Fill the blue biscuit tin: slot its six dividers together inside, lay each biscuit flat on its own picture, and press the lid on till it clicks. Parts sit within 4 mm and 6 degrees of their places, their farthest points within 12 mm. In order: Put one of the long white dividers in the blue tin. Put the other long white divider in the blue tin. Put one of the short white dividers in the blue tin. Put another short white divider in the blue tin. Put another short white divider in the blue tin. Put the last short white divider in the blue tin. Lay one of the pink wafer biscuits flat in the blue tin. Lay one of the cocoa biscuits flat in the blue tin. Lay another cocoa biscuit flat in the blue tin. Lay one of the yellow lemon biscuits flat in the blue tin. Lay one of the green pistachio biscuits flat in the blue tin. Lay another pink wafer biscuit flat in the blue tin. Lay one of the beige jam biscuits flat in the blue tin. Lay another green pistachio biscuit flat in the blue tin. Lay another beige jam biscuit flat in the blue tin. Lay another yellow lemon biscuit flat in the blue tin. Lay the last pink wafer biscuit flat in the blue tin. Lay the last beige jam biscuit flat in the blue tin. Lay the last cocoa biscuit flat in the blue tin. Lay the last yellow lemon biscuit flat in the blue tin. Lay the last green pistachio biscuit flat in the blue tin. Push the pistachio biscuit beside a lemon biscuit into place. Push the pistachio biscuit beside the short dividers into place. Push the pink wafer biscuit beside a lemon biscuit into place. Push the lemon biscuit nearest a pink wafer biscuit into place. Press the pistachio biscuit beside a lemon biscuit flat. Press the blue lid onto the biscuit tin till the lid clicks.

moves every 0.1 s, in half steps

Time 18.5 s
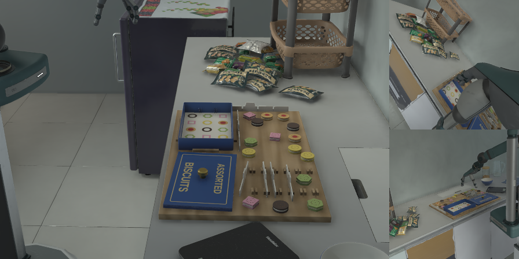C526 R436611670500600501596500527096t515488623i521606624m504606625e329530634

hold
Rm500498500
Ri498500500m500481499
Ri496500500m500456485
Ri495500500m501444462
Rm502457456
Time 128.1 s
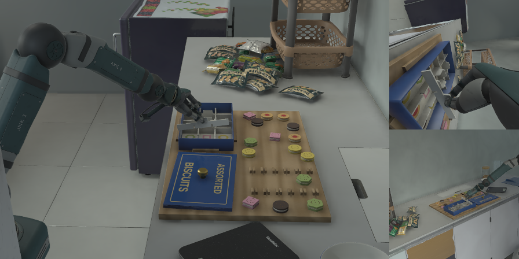C526 R502672619566575506507485599000t515540624i517553626m506544565e418588530

R522530500500500494500
R512518498
hold
hold
hold
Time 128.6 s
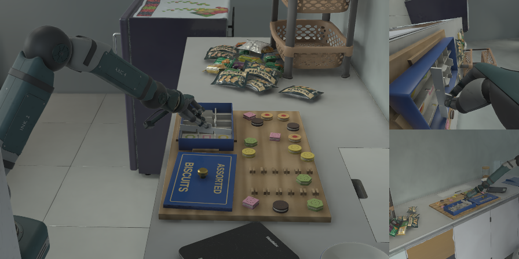C526 R504676619568573506507485599000t515540624i517553626m506544565e420590532

R502502501501500498500t503509497i501492497
R504504500502500494500
R505504498504500495500
R503504497504500495500
R498502499
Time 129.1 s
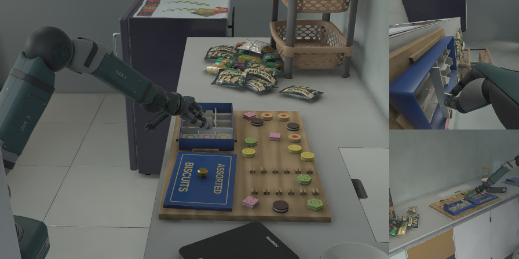C526 R505676619570571508506482598000t516540624i517553626m506544565e421590533

R496502500500500500500
hold
hold
hold
R500506500497496492500
R498512499493492484500
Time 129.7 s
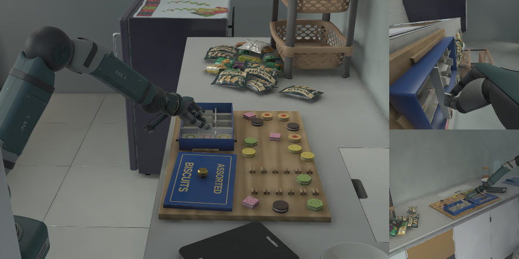C526 R504677619570571508506483598000t516540624i517553626m506544565e420590533

R498512499494492487500
R500510500
R502510501
R502512501
R500512500
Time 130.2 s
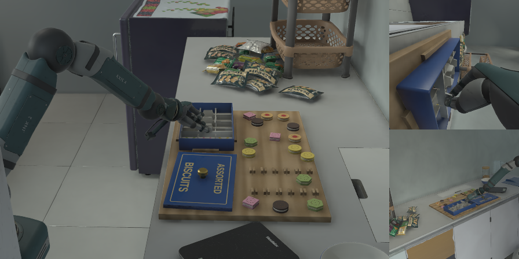C526 R504679619575566509501485599000t515540624i517553626m506544565e421592534

R500510500
R500508500
R498506499
R498506499t502507498
R497506501
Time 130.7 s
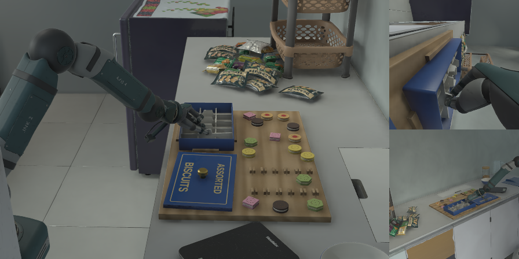C526 R504681619575566509501485599000t515540624i516553626m506544565e422592534

R500508500
R500510500
R503510499
R503508499
R503506499
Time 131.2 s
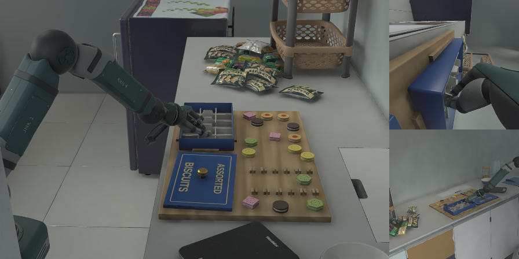C526 R504683619575566509501485599000t515540624i516553626m506544565e422593535

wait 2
Rt502506498i501494498
Rt500502499i500498499
R500500500t500499500i500501500
Rt500497500i500503500
Rt500495500i499505500
Rt501489500i499511499m500499503
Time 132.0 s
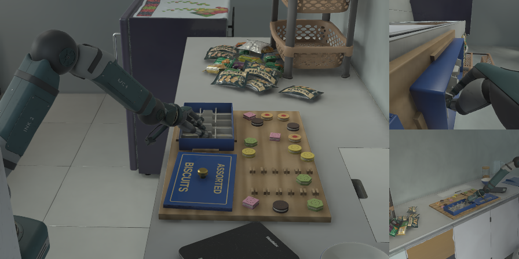C526 R504683619575566509501485599000t515537624i516556626m506544565e422593535

Rt500493500i499508499m500498504
Ri499505500m500500507
Rm500500505
Rm500501504
hold
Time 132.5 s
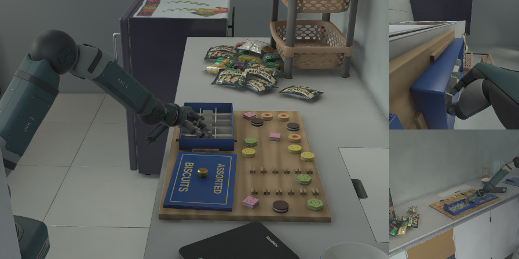C526 R504683619575566509501485599008t515530624i515564626m507543572e422593535

Rm500500502
R500496500
R500490500
R500478500
R500456500
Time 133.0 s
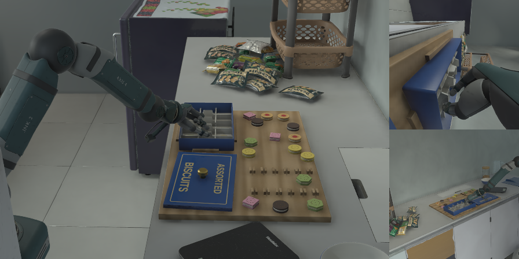C526 R504680619575566509501485599008t515530624i515564626m507543574e422592534

R500438500
R500452500
R500480500
R500500500500500500500
hold
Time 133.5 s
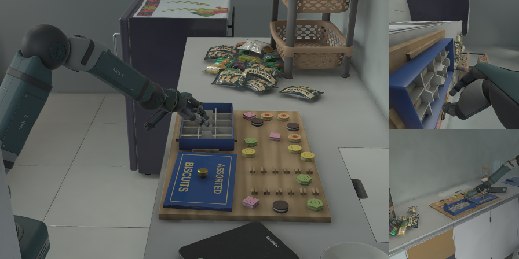C526 R504673619575566509501485599008t515530624i515564626m507543574e419589531

hold
B506500501
B516500502
R501502503 B528500503
B539500504
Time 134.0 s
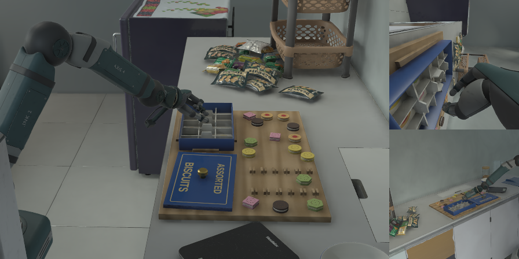C526 R504673627575566510500485599008t515530624i515564626m507543574e419589537

B549500506
B558500507
B564501508
B567501508
B569501507
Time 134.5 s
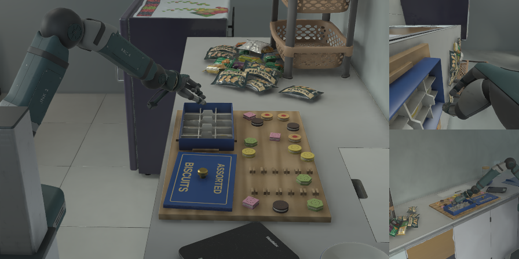C526 R502673658575566511498485599008t515530624i515564626m507543574e420589568

B569500506
B567500507
B562500507
B555500507
B547500506
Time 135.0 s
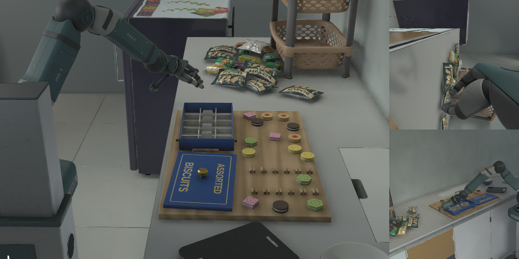C526 R501673694574566513496485599008t515530624i515564626m507543574e420589602

B538500505
B526500503
B514500502
hold
hold
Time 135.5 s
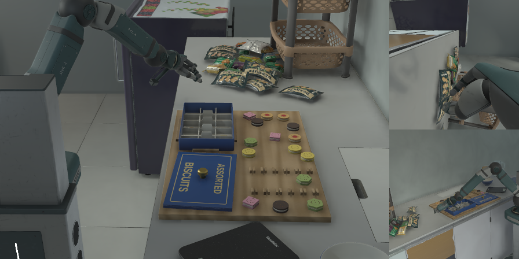C526 R499673707574566514495485599008t515530624i515564626m507543574e420589614

hold
hold
hold
R511500485502506505500t500490500i500510500
R523500471503512512500
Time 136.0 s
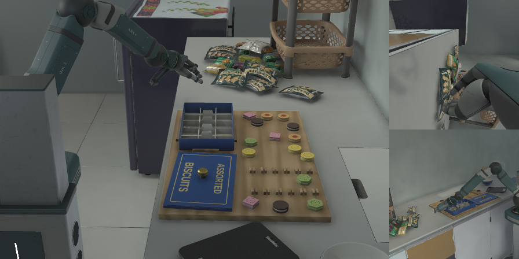C526 R501673705573567512498484599015t515526624i515568626m507543574e420589614

R535500454507520519500
R542498443508524521500
R548500436509528524500
R548500434510530525500
R548500436510530525500
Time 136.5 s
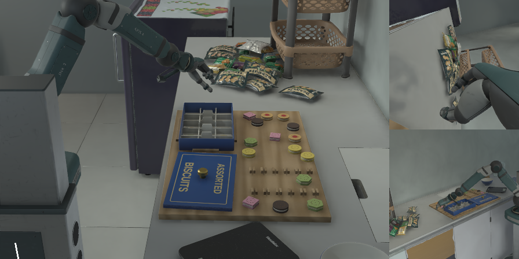C526 R511673690559580503524479595023t515520624i515574626m507543574e422587609

R548500434509530524500
R548500434510530522500
R548500434511530523500
R550500435512530521500
R551500433510532520500
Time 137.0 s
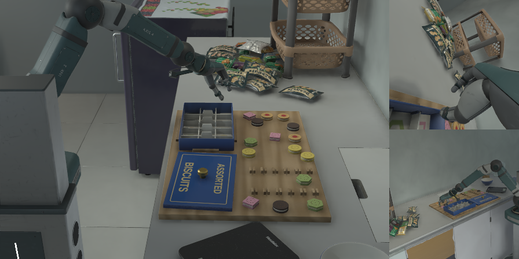C526 R521674675544590498550478584023t515520624i515574626m507543574e426587604

R549502433510532520500
R548502434513532519500
R547502433513532519500
R548502434511532518500
R547500433512532517500
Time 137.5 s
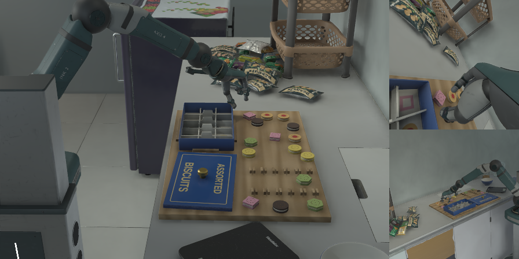C526 R534675657524597499577481561023t515520624i515574626m507543574e431588599

R547500433512532517500
R547502433512532517500
R547504433513532515500
R547502433515534516500
R547502433515534516500
